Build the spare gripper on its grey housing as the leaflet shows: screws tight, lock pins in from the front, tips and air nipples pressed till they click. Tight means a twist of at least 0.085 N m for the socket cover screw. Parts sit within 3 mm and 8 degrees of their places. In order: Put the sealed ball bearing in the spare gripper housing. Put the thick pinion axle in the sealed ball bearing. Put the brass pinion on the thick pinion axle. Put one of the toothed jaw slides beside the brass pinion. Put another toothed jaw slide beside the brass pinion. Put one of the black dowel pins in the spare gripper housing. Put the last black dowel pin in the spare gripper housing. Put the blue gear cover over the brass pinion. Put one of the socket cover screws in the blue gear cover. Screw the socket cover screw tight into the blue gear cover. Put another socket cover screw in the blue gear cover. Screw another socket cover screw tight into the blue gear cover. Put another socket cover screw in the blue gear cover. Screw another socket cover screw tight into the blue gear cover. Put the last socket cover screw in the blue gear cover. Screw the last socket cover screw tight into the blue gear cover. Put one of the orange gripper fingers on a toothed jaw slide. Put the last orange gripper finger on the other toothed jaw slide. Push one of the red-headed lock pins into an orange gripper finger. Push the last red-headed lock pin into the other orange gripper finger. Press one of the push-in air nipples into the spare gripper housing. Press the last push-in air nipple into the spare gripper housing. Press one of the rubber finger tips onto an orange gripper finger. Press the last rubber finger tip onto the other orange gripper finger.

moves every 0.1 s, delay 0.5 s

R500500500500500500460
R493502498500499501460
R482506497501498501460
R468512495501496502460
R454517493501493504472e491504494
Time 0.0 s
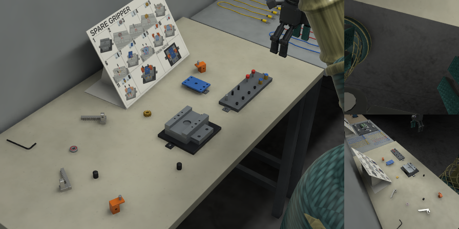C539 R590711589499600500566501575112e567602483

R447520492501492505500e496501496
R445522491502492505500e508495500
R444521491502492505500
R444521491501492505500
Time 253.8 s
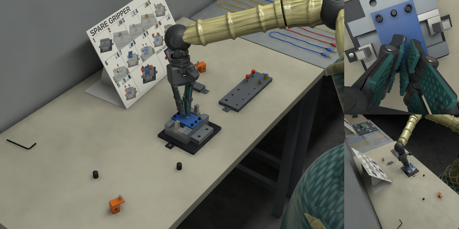C539 R513770591508596472404500470008e621680585

R495501503499547500500e508481493
R496501504499546500500e503477492
R497501504499544500500e497473490
R498501504499542500500e491469487
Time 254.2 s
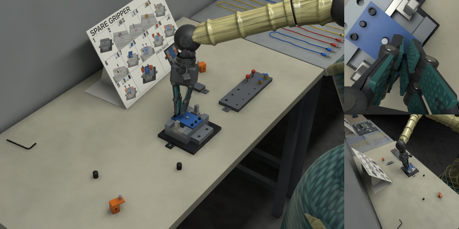C539 R511771591489596473407500536008e628677584

R499501504499538499500e485468486
R499501502499524499500e488479490
hold
hold
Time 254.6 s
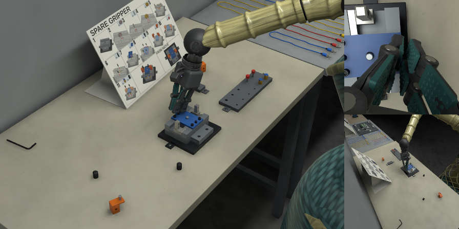C539 R509771593474596487454499589008e632668581

hold
R500501499500501500510
R500501499500501500509
hold
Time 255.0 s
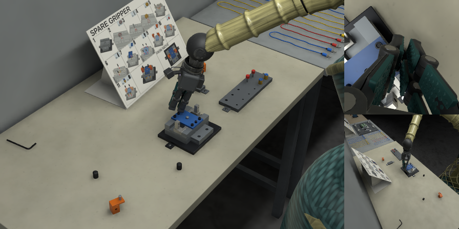C539 R508771595471596501503500600008e628657576

hold
R500500498500491501500
R499500496500474500500e517531514
R500500495500462500500e517540517
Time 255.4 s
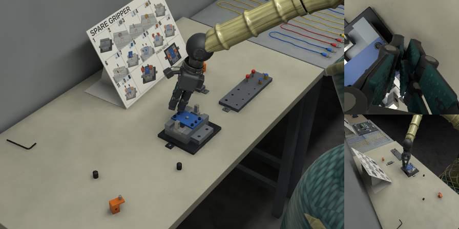C539 R508771595471596501505500600009e627656576

R502500496500458500500e510533513
R503500494500456500500e502526510
R503500493500455500500e496524509
R503501496499461500483e493517506
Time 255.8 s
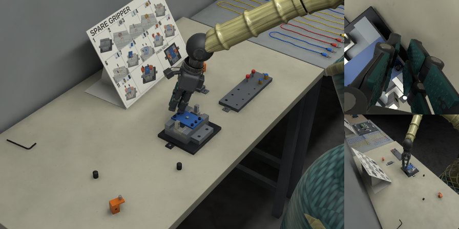C539 R508771595471596500499500600016e629657576

R502502499499478500500
hold
hold
R499500499500506500500
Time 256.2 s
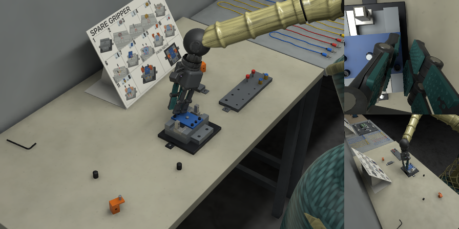C539 R509771593476596485448500586017e633672582

R497500501500523500500
R496500503500539500500e509485495
R496499504500544500500e506480493
R497499504500542500500e500476491
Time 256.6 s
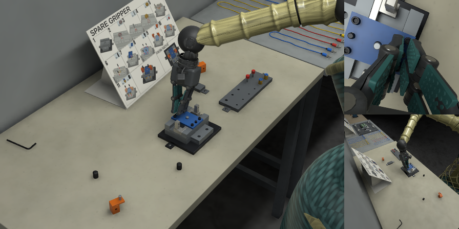C539 R510771592485596475416501554008e630677584

R498499504500539499500e495473489
R499499502500526499500
R499500500
hold
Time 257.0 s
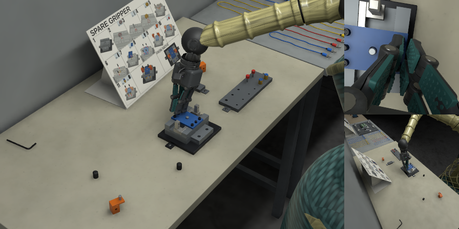C539 R509771593477596482438500578008e633673583

hold
R499500499500501500510
R499500499500501500509
hold
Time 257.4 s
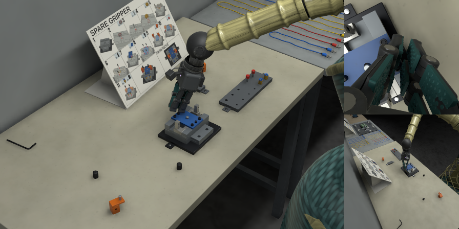C539 R509771594471596496485500599009e632664579

hold
hold
hold
R500496500
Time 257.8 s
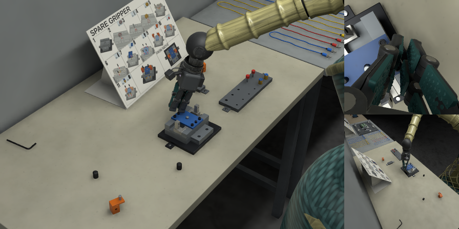C539 R508771594471596496487500599010e631663579

R500490500
R500481501500499500500
R502477507500498499526
R507484526501496497500
R513495546502493495500e503513506
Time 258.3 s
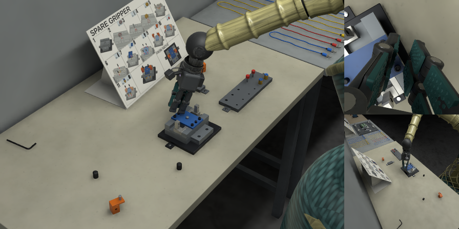C539 R508771594471596497488500599018e631663579

R516503556502491494500
R517506558502491494500
R516505557503491494500
R516505557503491494500e486517507
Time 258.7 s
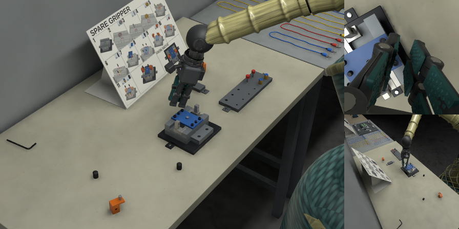C539 R509764596472596496486500599018e633661578

R516506557503491494500e483518507
R516507559503491494500e478517506
R516506559503491494500e474517505
R515505557503491494500e471520505
